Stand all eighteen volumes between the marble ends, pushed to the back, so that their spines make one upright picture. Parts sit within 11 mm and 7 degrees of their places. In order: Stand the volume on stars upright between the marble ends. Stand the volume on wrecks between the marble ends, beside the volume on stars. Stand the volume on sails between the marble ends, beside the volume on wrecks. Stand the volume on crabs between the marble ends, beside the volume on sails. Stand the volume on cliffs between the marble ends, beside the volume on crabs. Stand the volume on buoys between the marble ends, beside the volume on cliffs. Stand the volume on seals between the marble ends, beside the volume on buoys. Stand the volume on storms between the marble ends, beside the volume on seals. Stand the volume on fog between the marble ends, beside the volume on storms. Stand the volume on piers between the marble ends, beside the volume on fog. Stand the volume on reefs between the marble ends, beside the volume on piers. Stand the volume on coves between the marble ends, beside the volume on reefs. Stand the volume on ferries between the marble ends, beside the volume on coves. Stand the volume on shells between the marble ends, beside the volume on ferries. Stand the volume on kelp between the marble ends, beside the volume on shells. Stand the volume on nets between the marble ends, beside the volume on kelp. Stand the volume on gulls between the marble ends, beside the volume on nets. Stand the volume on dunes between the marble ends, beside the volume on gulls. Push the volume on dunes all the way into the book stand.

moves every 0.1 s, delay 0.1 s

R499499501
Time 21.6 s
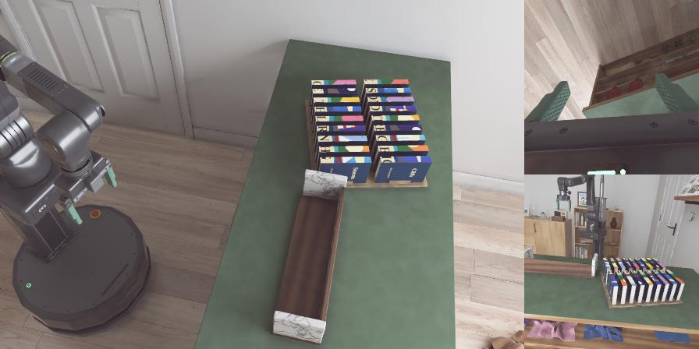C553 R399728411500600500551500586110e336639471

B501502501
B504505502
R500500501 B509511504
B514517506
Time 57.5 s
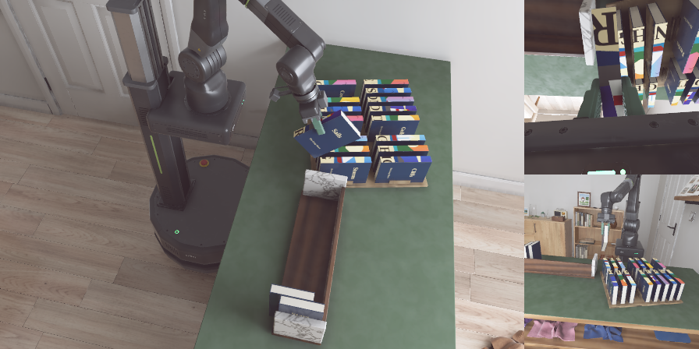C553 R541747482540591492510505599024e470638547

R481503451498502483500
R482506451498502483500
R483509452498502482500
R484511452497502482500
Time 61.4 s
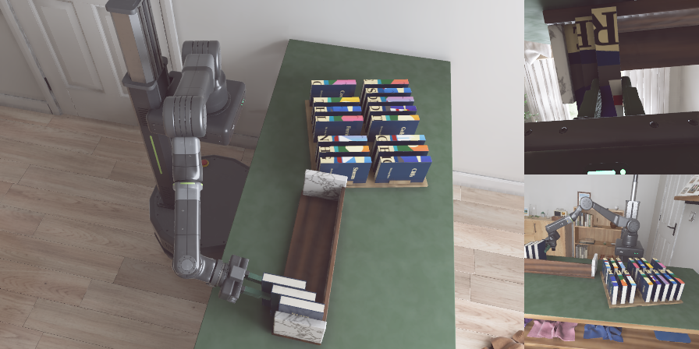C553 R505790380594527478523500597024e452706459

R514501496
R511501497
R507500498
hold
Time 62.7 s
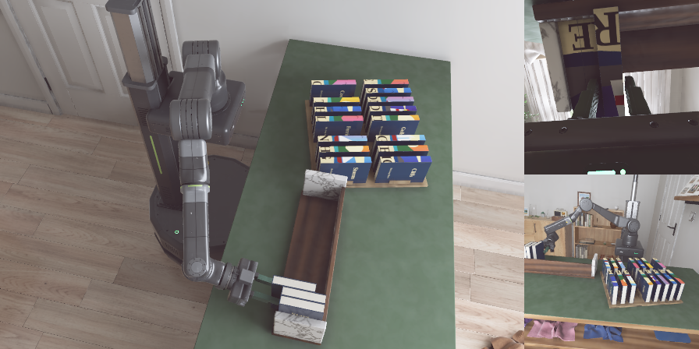C553 R510791379594527477524500597033e455708459

R477489507500500504500
R470486509501499506500
R473486511501499510500
R484490515501498514500
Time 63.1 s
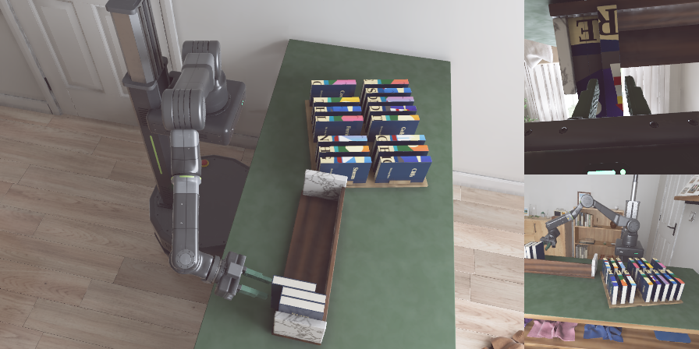C553 R502787381592532478523501597033e451701461

R498492523502498516500
R509491532502498516500
R518490541501498514500
R524491545501498511500
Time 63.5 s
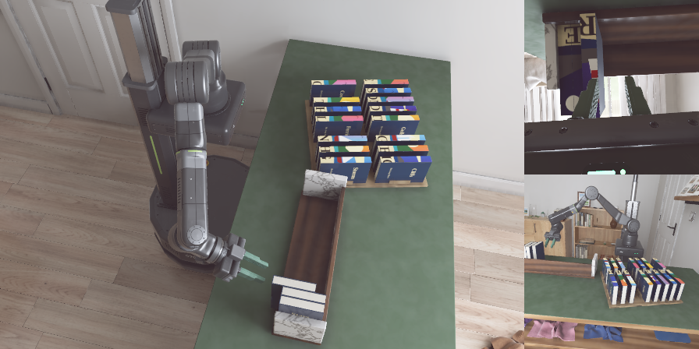C553 R501782392582553481520504598033e454687469

R528492546501499508500
R529492546501499506500
R530492547501499506500
R530493546501499506500
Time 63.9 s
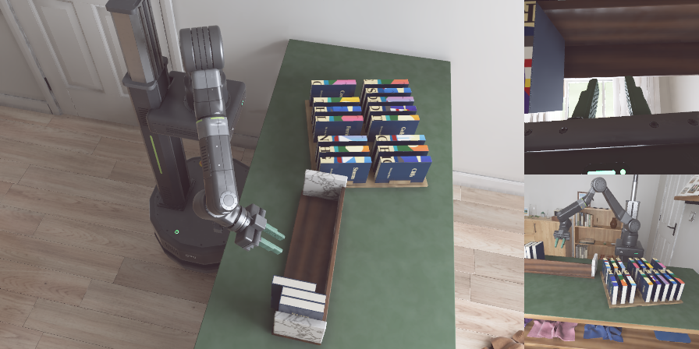C553 R513779411576563483519504598033e464672481

R530493546501499506500
R530494546501499507500
R530494546501498507500
R530495546501498508500
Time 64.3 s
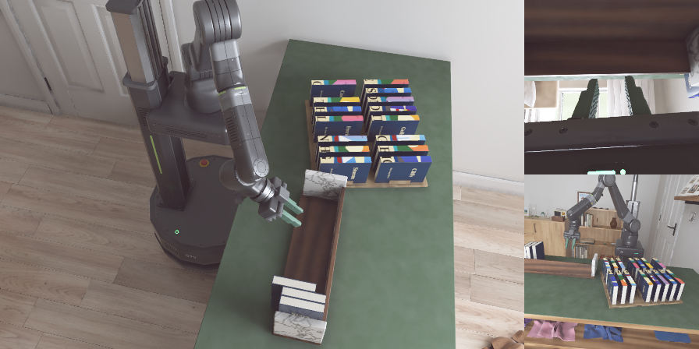C553 R526777431570570484517505598033e473661494

R530495546501499508500
R530496546501499508500
R530496546501499509500
R531497546501499510500
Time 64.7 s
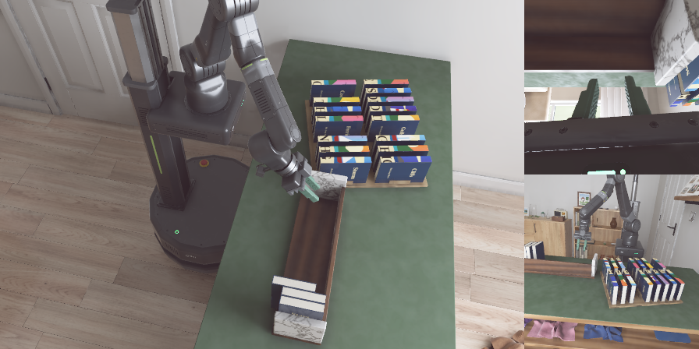C553 R539775450561578487515505599033e482654508

R531497546501498510500
R530498545502498510500
R530498545502499510500
R530498545501499510500
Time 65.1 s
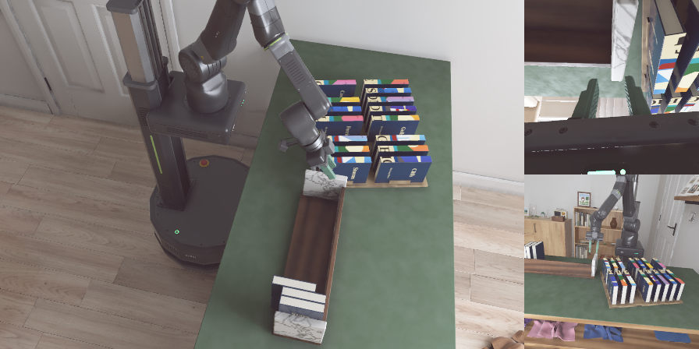C553 R553774469549587490512505599033e490651522

R530498546501499510500
R530497545501499511500
R530497545501499511500
R530498545501499510500
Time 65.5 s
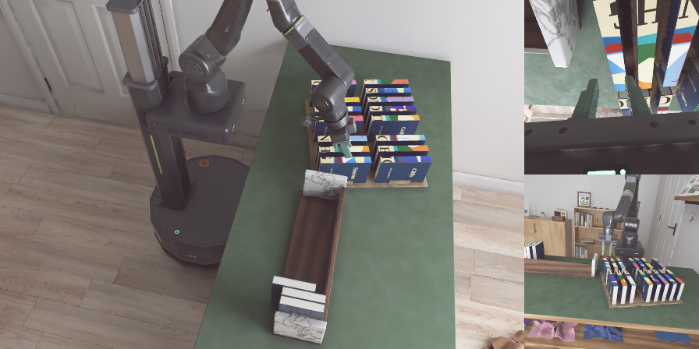C553 R565773486537593492509505599033e499650534

R530498545501499510500
R529497544502499510500
R529497544502499510500
R530497545502498510500
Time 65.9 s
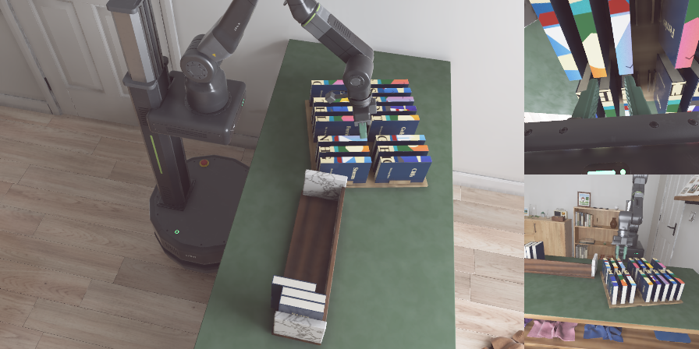C553 R580773507520598494507505600033e507653543

R530497545501498510500
R529497544501499510500
R530498544502499511500
R532499542502498512500
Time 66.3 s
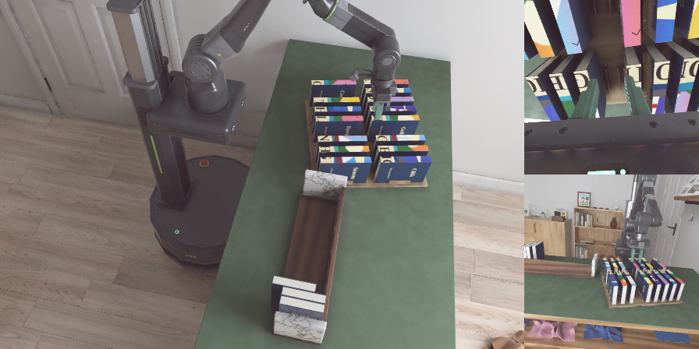C553 R594771526504600496504504600033e518659552

R532502538502498514500
R532504532502498516500
R528506523502498516500
R519505514502498513500
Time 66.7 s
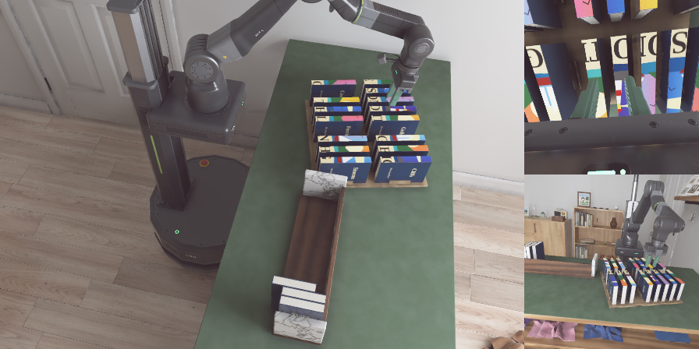C553 R608773541482598498501502600033e534674559

R510503506502499508500
hold
hold
hold
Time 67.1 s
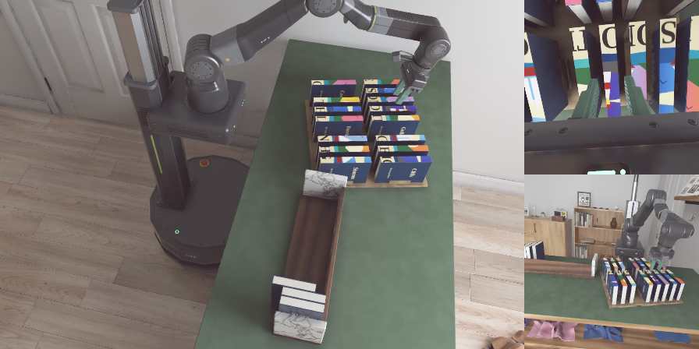C553 R613774544472596500499500600033e543686560

hold
hold
R499500499
R499500498
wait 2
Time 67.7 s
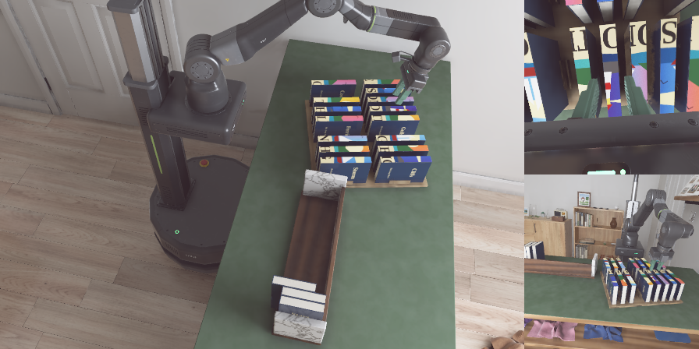C553 R613774543473596500499500600033e543686560

hold
R498513499
R497526499
R497532499
R499529500
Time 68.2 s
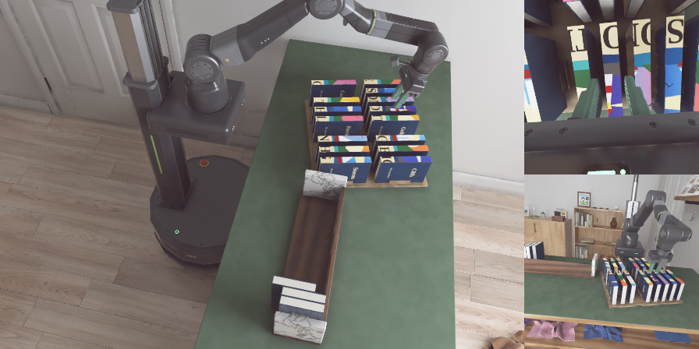C553 R612780543472596500500500600033e544688560

R499524500
R499518500
R498509500
R499502500
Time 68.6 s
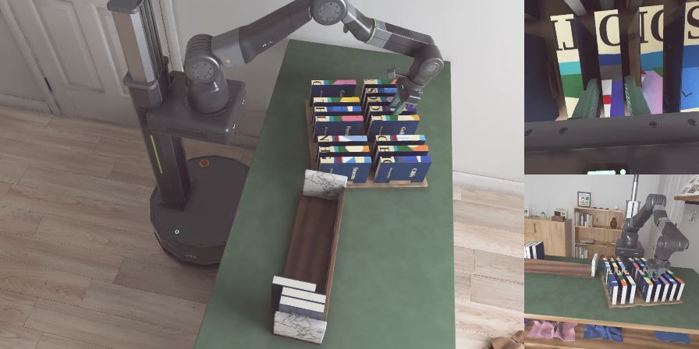C553 R612791543472596500499500600033e547693560

hold
hold
R499499499499500500467
hold
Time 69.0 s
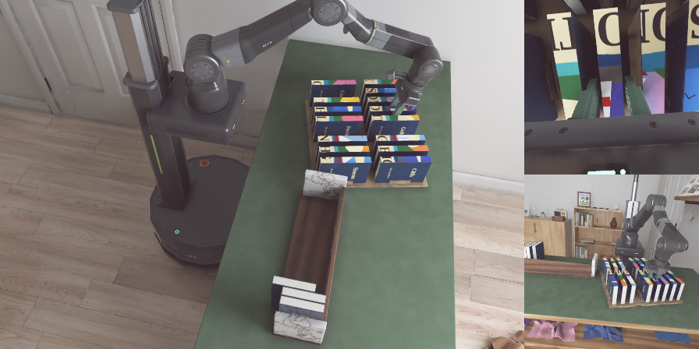C553 R612792543473596500499500600033e547693560

hold
hold
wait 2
R499497500
R499488500
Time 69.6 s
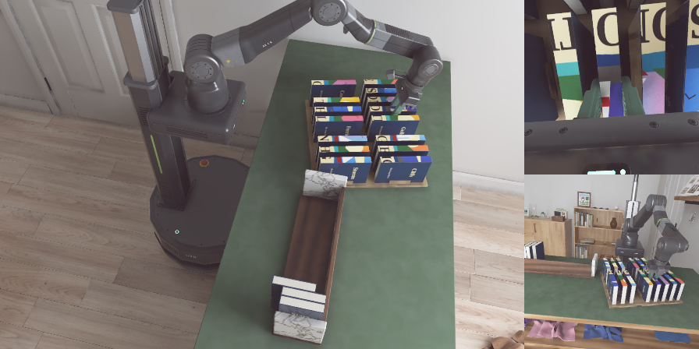C553 R612792543472596500499500600024e547693560

R499475500500500499500
R497459500500500498500
R494449501500500497500
R492444501500501495500
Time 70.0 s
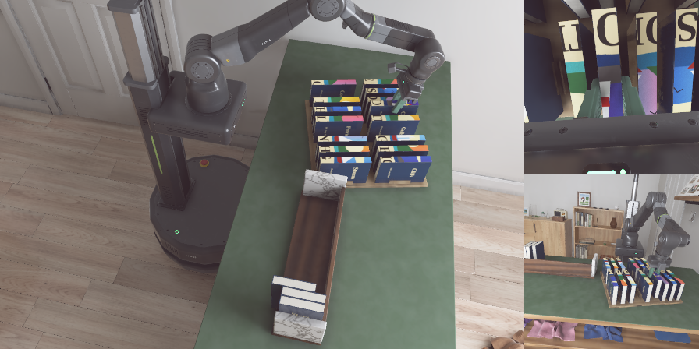C553 R612782543474596499500501600024e544688560

R490445501499501494500
R486447497499501492500
R483451491499501489500
R477460479499502486500
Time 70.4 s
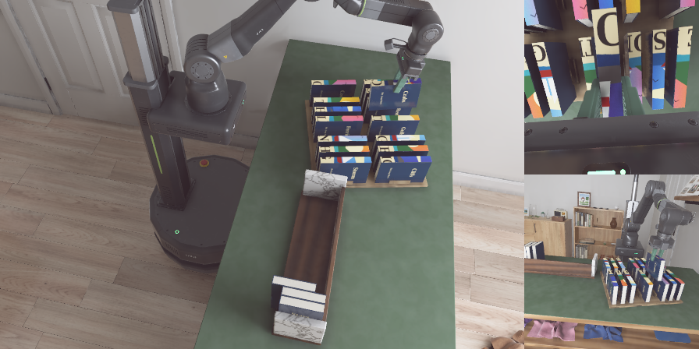C553 R608760543483598499501502600024e532671560

R472472469498502484500
R470485462498502483500
R469493459498502483500
R469497457498502483500
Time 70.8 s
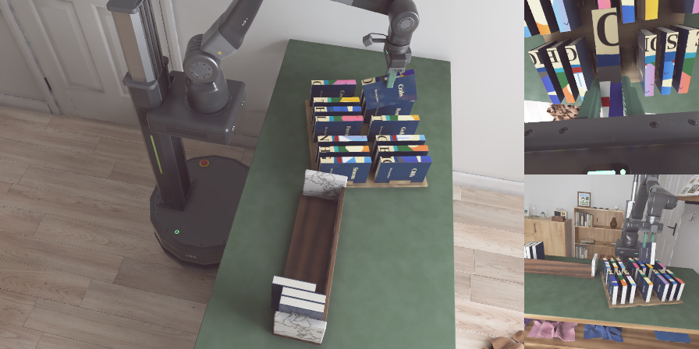C553 R597747532506600496504504600024e511654556

R469497457498503482500
R468497458498503482500
R468496458498502482500
R468496457498502482500
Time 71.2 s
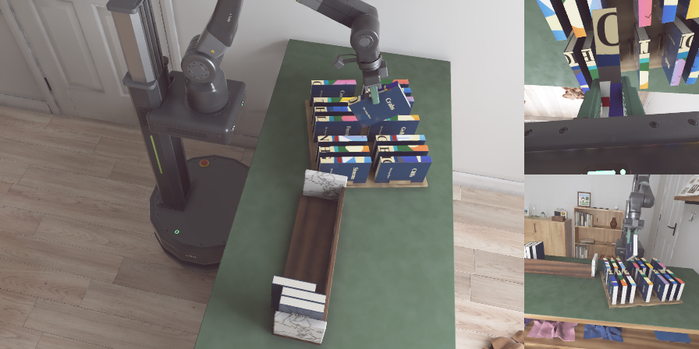C553 R585747516529595493508505600024e492644551

R468497457498503482500
R469498457498503483500
R469499457498502484500
R468502457498502486500
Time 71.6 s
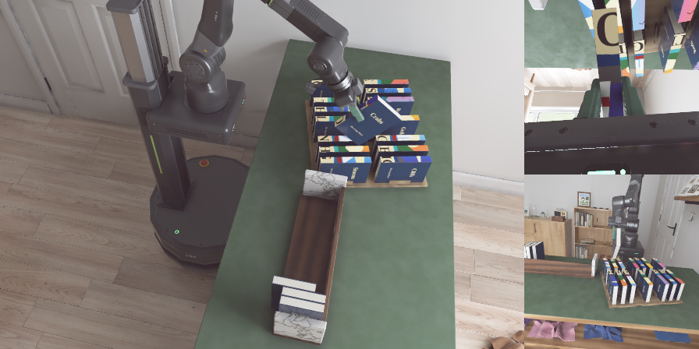C553 R570746495556582489513505599024e480641547

R468503457498502487500
R469505457498501487500
R470506457498501487500
R470507457499501488500
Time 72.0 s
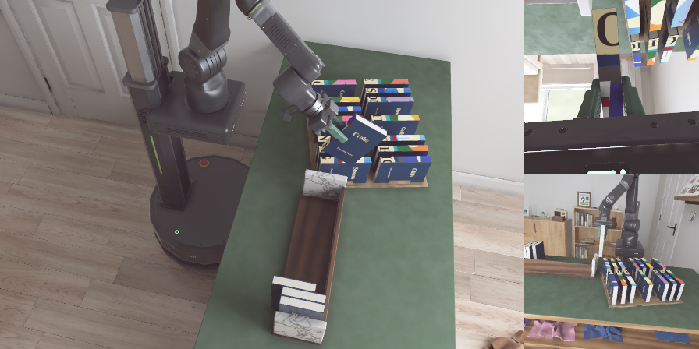C553 R557748476571569485517504598024e475641538

R470507457499501489500
R471509457498502489500
R471511458498502490500
R471512458499501491500
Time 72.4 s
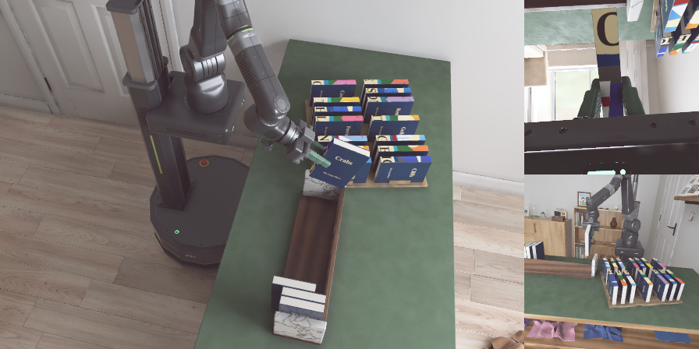C553 R544752457581556482520503598024e472645521

R471511458499501491500
R471512458498501491500
R471513458498501491500
R472515458499501492500
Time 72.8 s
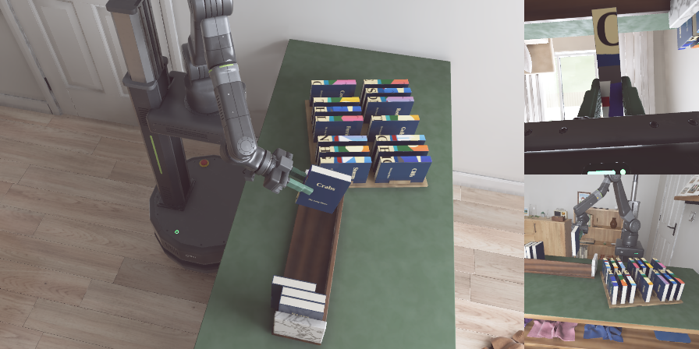C553 R531758439587544480521502598024e467654503

R473517458499502493500
R474519459499502494500
R476522460499501494500
R478525460500500495500
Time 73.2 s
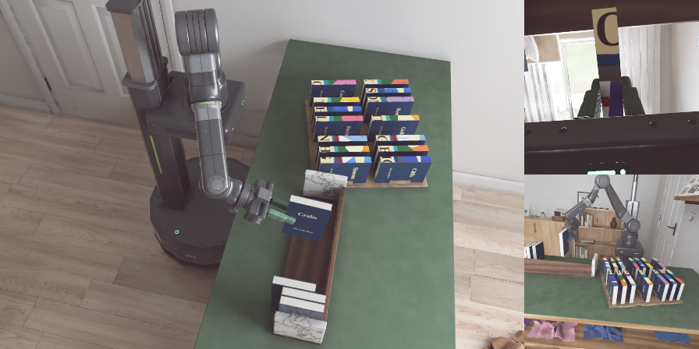C553 R519766420591535478523501597024e460666486

R479527460500501497500
R479528461499501497500
R481528463499501497500
R483526466
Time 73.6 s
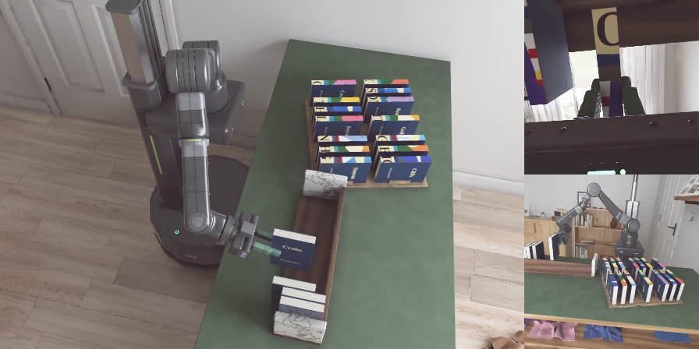C553 R511776405593531478523500597024e454683471

R486521471500501498500
R491513482
R496506492
hold
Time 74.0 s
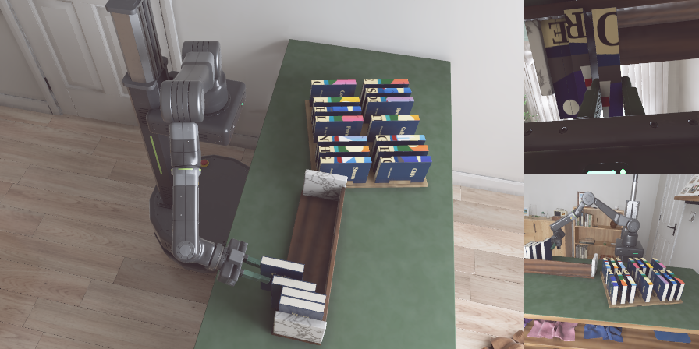C553 R503787390593528477524499597024e451697463

R499499501499500499500
hold
hold
hold
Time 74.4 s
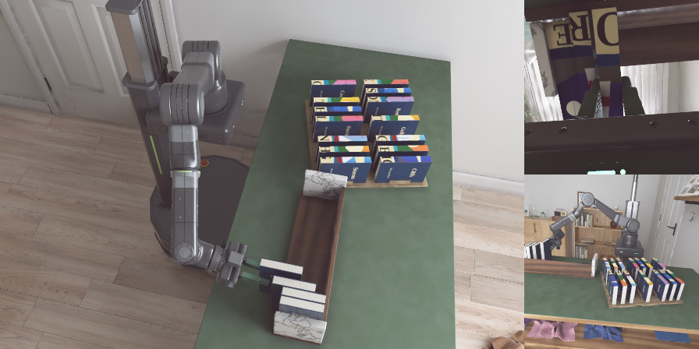C553 R503788390593527477524500597024e450698463

hold
R501498502
R501497502
hold
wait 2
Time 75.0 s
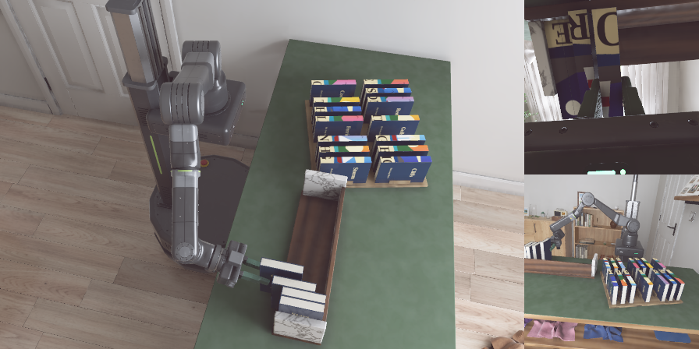C553 R503787390593527477524500597024e451698463

R502504496
R505508492
R509507491
R512503493
R513500496
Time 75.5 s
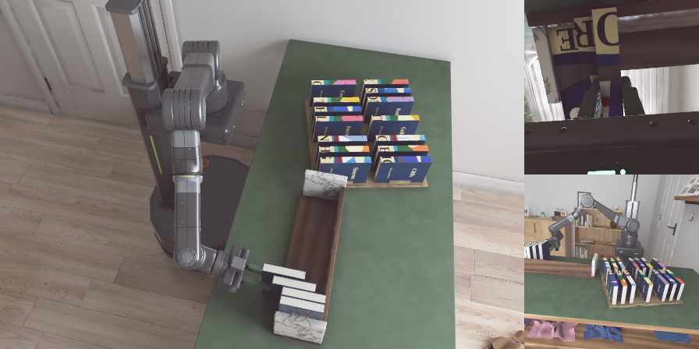C553 R505790387593527477524500597024e452701461

R514500497
R513500497
R511501497
hold
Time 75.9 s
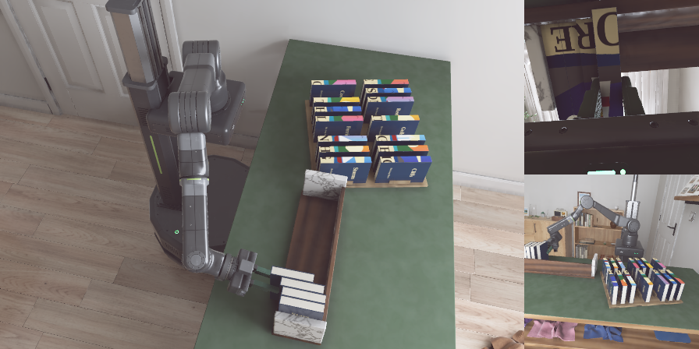C553 R511791385594527478523500597024e455703460

hold
hold
R502501500500501501510
R502501500500501501509
hold
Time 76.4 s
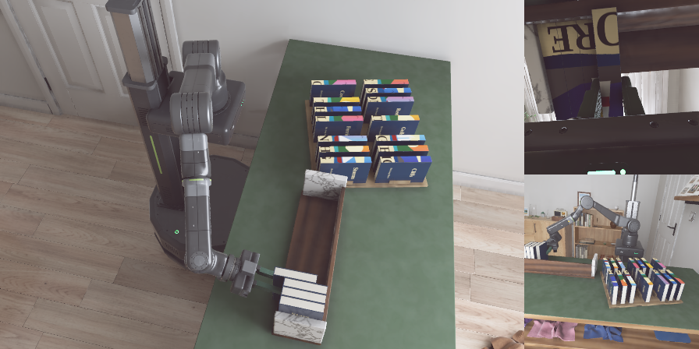C553 R512791385594527478523500597024e456704460

R502501500500501500500
hold
hold
R496498502500500501500
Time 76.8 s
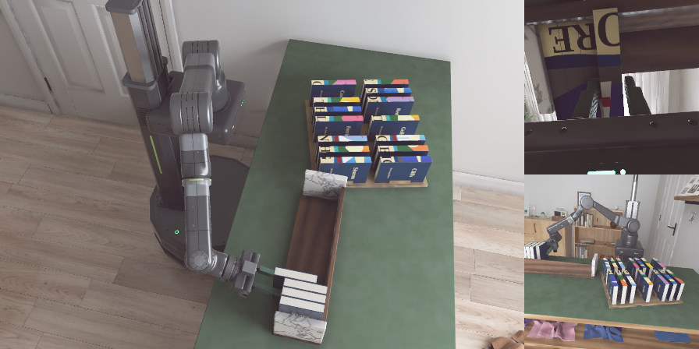C553 R512791385593527477524500597033e456704460

R486493504500500502500
R475486507500500503500
R468478509501499505500
R472469512501499508500
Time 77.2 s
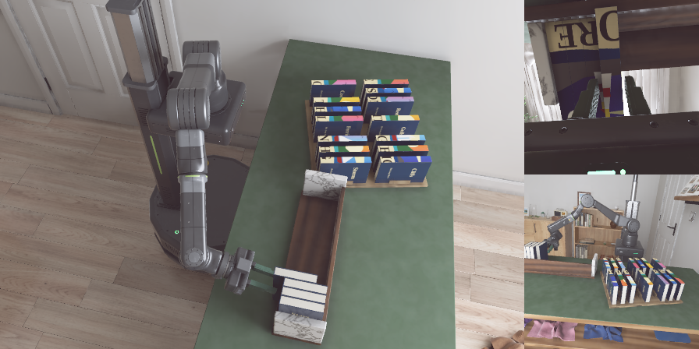C553 R507788386593530477524501597033e453700462

R482459514501498511500
R498456519501498513500
R513460526502498513500
R527469531502498512500
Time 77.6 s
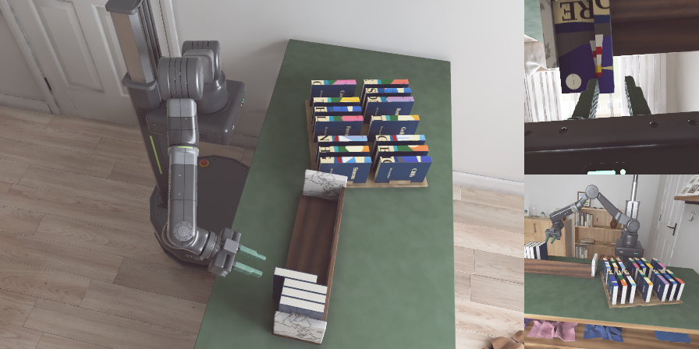C553 R499773392588543479522502598033e452682472

R537479533501498511500
R542486533501498510500
R544489533501499509500
R543490533501499509500
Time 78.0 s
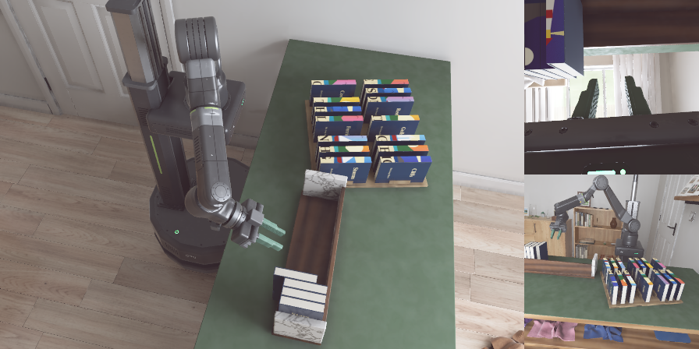C553 R513763405580557483519503598033e463667486

R543492534501498509500
R543493534501498509500
R543495535501499510500
R543497535501499511500
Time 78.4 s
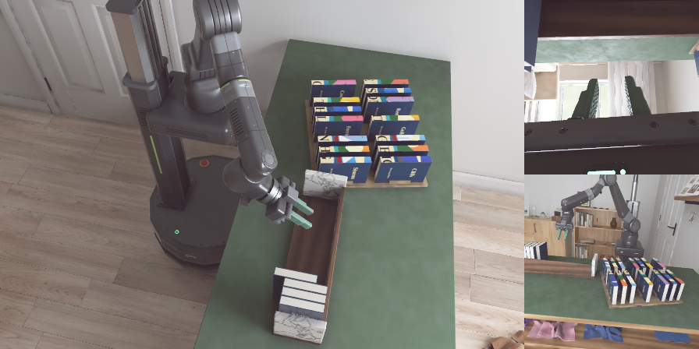C553 R532760419572568485516504599033e474659498

R542499535501498512500
R541500535501498512500
R541503536502498512500
R541505536502498513500
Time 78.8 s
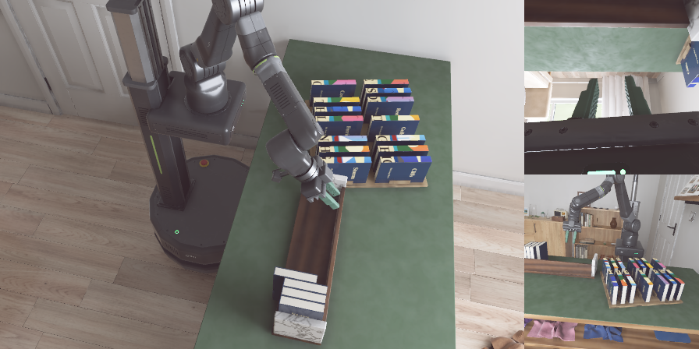C553 R548759431561578488514505599033e486656509

R540507536501498514500
R539509536501498515500
R538510537502498515500
R538511536502498515500
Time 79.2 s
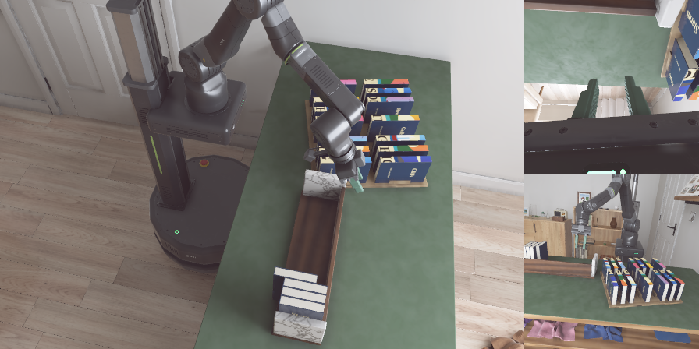C553 R568763448542590492509505599033e499658516

R538511537501498515500
R538511537501498515500
R538510536502498515500
R538510536502498515500
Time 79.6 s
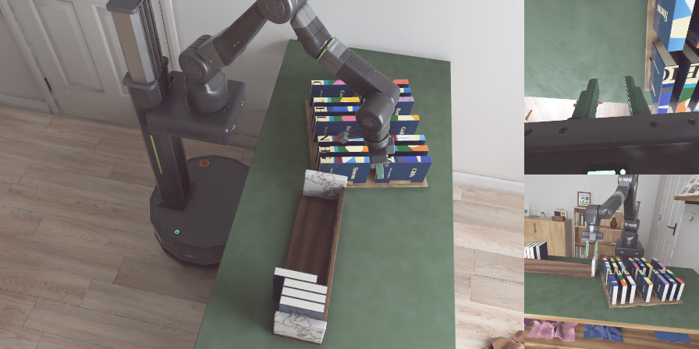C553 R585767463521598495505504600033e514665522

R538510536502498515500
R537510536502498515500
R536509535502498515500
R531506530501498513500
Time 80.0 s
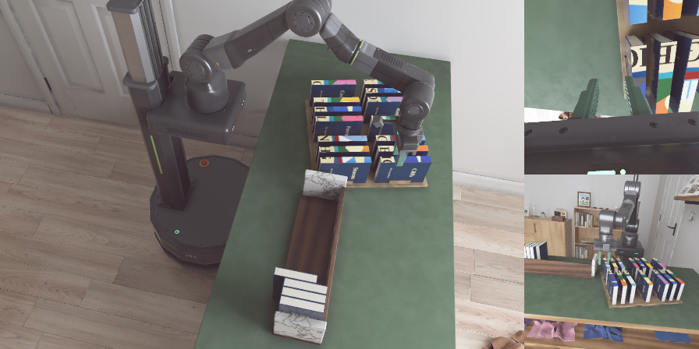C553 R600771476501600498503502600033e532680527

R521503521501498509500
R510501511501499505500
hold
hold
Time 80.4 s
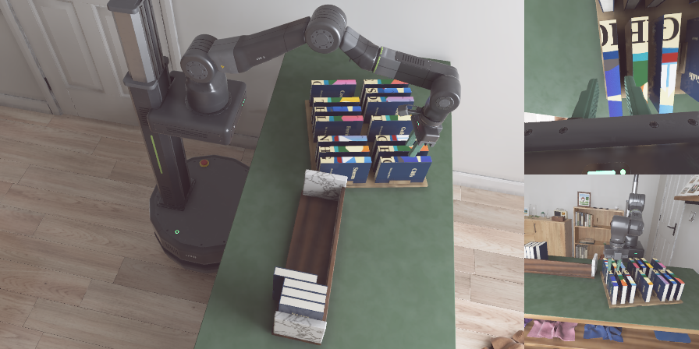C553 R613774487483599500500500600033e543695530

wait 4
R499499500
hold
hold
hold
R498513500
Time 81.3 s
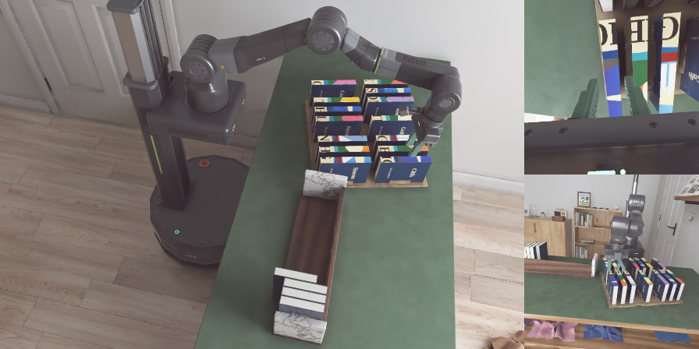C553 R613774487483599500500500600033e543695530

R497527500
R498533500500500501500
R499529500
R499524500
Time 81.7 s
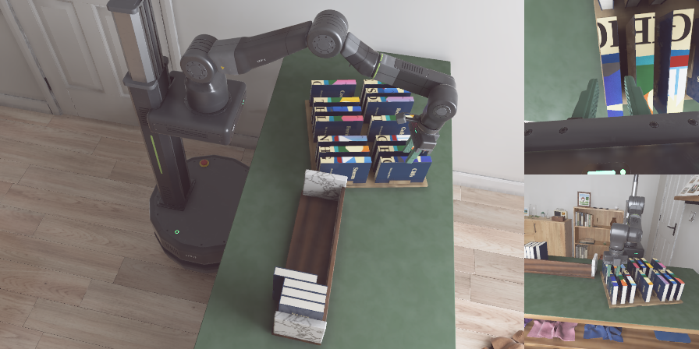C553 R612783487482598500500500600033e545699529

R498518501
R499509501
hold
R499499500
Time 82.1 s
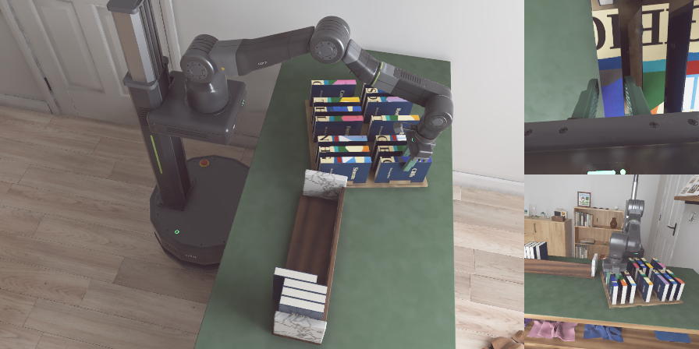C553 R612792487482598500500500600033e546703529

hold
hold
hold
R499499501500500500467
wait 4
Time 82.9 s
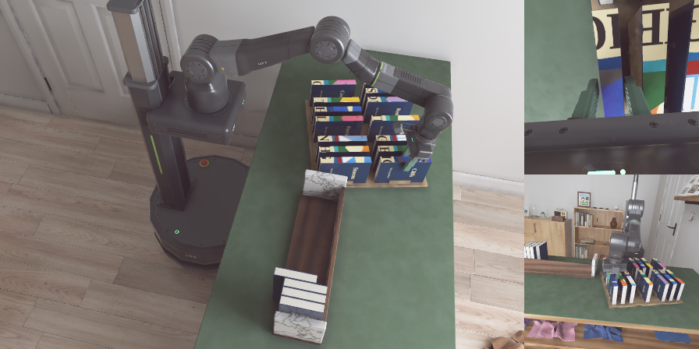C553 R612792487482598500500500600027e546703529

hold
R499493500
R499482500
R499471497499500498500
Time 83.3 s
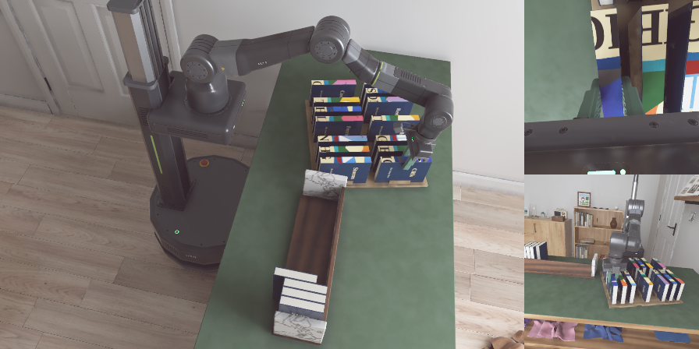C553 R612790487482598500500500600024e546702529

R497464493499500496500
R491463484499501493500
R484463474499502489500
R477464470499502485500
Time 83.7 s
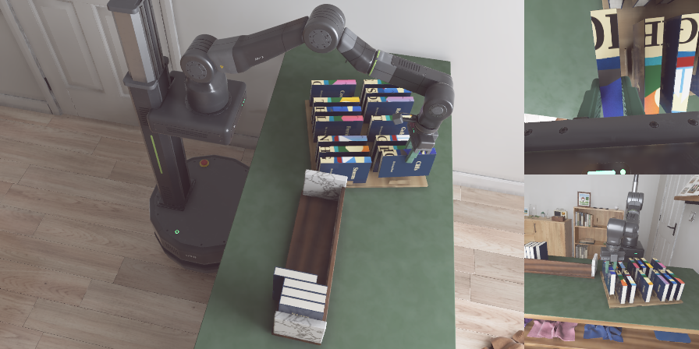C553 R610776482490599499501501600024e541693528

R472464471498502484500
R467465474498502483500
R463468476498502483500
R460472476498502484500
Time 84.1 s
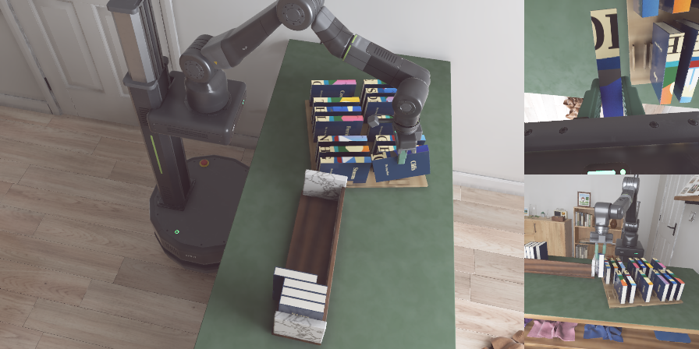C553 R599764471511599497504503600024e523672525

R459477476498502484500
R457483474498502484500
R456488473498502485500
R455493472499502486500
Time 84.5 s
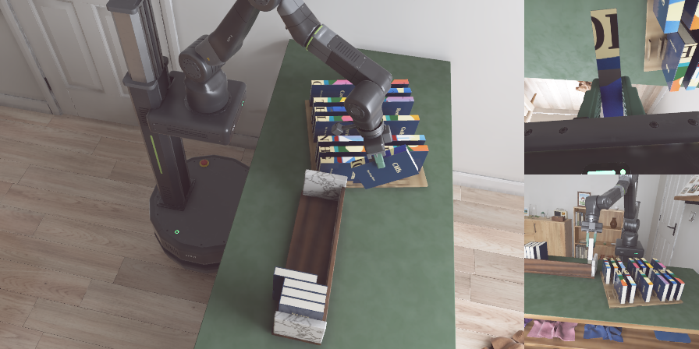C553 R579754458538592493508505600024e504657524

R455497472499502486500
R455501472498502487500
R455504472498502488500
R456506471499501488500
